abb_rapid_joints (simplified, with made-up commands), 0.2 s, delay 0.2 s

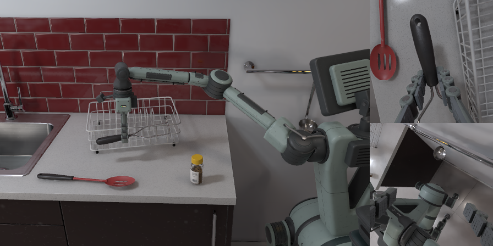R joints 150 66 -90 92 -35 112 -132, 346 -269 358, 14 52 -84, 17 -85 -50, 116. L joints 119 34 76 56 68 98 -4, 308 769 115, -1 4 -100, 100 1 -1, 21. Torso joints 294. Camera -880 730 765, 88 -13 -45, -15 -99 0
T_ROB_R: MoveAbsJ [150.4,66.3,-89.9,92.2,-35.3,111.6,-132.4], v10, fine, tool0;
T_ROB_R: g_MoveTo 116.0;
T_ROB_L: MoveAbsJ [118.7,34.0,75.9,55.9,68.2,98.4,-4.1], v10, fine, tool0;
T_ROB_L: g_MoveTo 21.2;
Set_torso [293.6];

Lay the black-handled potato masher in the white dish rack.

T_ROB_L: MoveAbsJ [120.3,33.3,76.1,40.0,70.5,102.4,12.6], v400, fine, tool0;
T_ROB_L: g_MoveTo 0.0;
